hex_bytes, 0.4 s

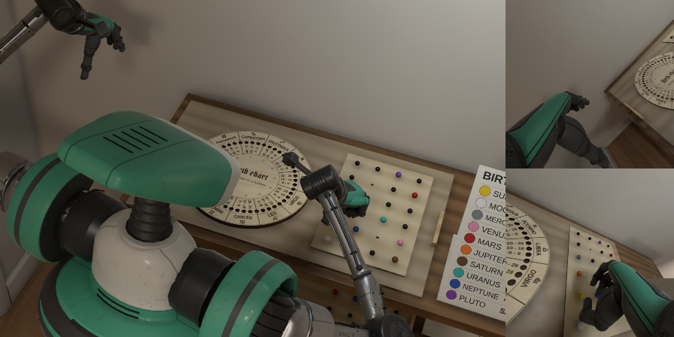R 259 1369 1184, -1 100 0, 74 0 68, 13, tips 17 27 106, 17 67 107, 6 43 74, -10 40 66, -22 40 59. L -263 1128 1394, -1 100 0, -53 0 -85, 96, tips 15 12 123, 21 -106 124, 4 -106 125, -13 -107 122, -28 -104 102. Base. Camera 1414, 4 72 69, 100 -5 0

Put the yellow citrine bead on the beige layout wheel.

8307EE8F6800800800DE18008008008008008008008008008008008008008008008057FF7FC800800800000800800800800800800800800800800800800800800800800800800
